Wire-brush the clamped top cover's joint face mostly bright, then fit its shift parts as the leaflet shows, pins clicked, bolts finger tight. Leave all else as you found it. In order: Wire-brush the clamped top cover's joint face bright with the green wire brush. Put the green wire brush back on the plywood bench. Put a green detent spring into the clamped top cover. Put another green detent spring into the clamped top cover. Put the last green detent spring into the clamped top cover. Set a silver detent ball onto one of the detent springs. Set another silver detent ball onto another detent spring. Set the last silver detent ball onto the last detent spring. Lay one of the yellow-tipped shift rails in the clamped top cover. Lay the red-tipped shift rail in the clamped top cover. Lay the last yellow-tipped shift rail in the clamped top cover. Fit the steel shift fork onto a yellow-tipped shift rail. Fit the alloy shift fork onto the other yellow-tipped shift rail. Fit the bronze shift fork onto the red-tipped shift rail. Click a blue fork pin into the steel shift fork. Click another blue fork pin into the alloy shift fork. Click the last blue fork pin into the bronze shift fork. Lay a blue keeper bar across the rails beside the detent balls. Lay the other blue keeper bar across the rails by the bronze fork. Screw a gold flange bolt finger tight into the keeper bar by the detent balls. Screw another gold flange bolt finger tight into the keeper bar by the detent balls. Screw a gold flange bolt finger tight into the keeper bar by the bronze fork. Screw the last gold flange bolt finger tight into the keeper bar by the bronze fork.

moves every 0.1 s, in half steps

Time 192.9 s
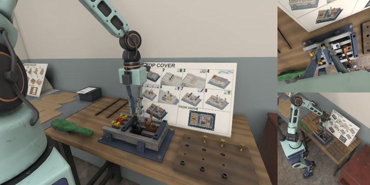C520 R494570388500600500590500457022e438440356

R500500500498388501500
R501500502501386502500
R500500500501384502500
R499500498501384502500
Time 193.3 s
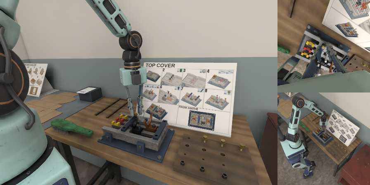C520 R494570388500600500591500541022e446437352

R498500501500386500500
R500500500500386500500
R500500500501386502500
R500500500501384502500
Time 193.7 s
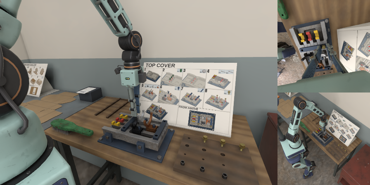C520 R494570388500600500529500596022e453435347

R500500500500386500500
R500500500500386500500
R500498500501386502500
R500500500501386502500
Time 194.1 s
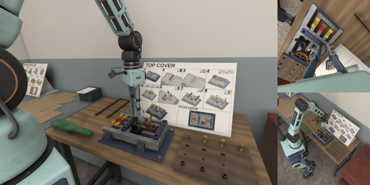C520 R494570388500600501445500584022e459433343

R500500500500384500500
R500500500500386500500
R500500500499386503500
R500500500499386503500
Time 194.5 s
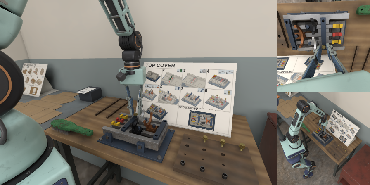C520 R494570388500600500401500512022e465433340

R500502500500388500500
R500500500502386499500
R500500500501384502500
R500500500501386502500e523504488
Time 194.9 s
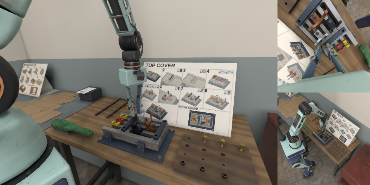C520 R494570388500600500420500440022e471434336

R500500500501388502500
R500500500500386500500
R500500500500386500500
R500500500501386502500
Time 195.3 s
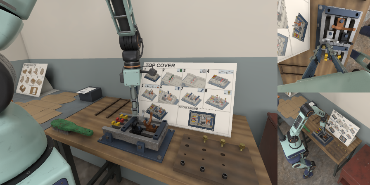C520 R494570388500600500504500400022e476435333

R500500500501386502500
R500500500503386501500
R500500500503386501500
R500500500501394502486
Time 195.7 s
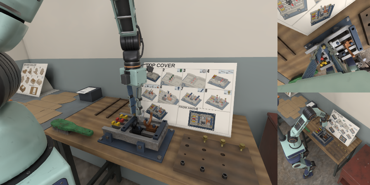C520 R495570388500600500578500437022e483437329

R500500500500434500500
R500502500500476500500
hold
R500500500500508500500
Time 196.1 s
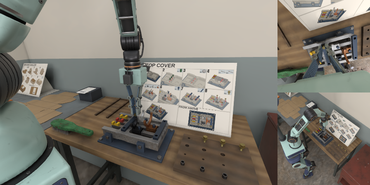C520 R495570388500600500588500453012e486438327

R500500500500548500496
R500502500500592500500
R500502500499610498500
R500502500497616499500
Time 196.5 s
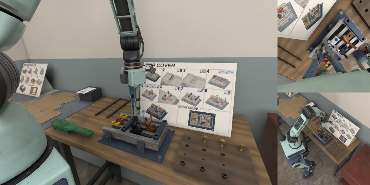C520 R495570388500600500541500409012e481436330

R500502500497614499500
R500502500499614498500
R498502501499614498500
R498500501500614500500
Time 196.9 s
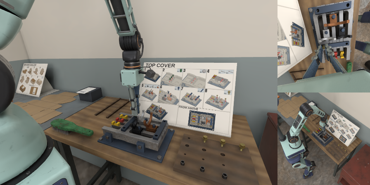C520 R494570388500600500456500410012e475434334

R500500500498614501500
R501500502497614499500
R501500502499614498500
R501500502499614498500
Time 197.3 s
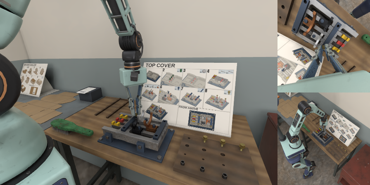C520 R494570388500600500403500475012e469434337

R501500502500614500500
R501500502499614498500
R501500502499614498500
R501500502499614498500
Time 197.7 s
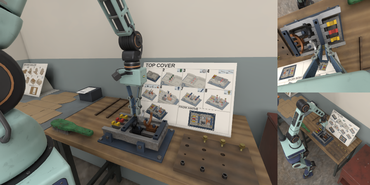C520 R494570388500600500418500557012e463433341

R503500501499614498500
R503500501499614498500
R503500501501614497500
R503500501501616497500
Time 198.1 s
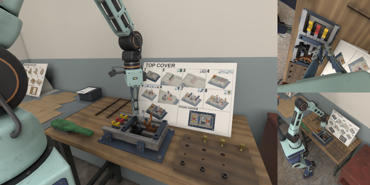C520 R494570388500600500490500600012e457434344

R503500501499614498500e466506521
R503500501499612498500
R502500499499614498500
R502500499499614498500
